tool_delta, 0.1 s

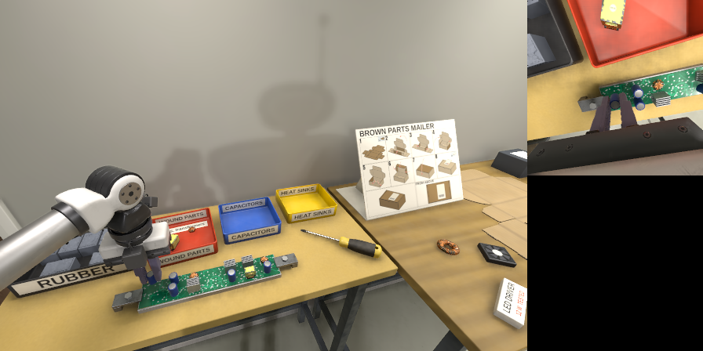R -241 434 314, 0 100 0, 96 0 28, 17. Base. Camera 1339, 0 51 86, 100 0 0

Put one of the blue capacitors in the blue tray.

R508514475500500500484
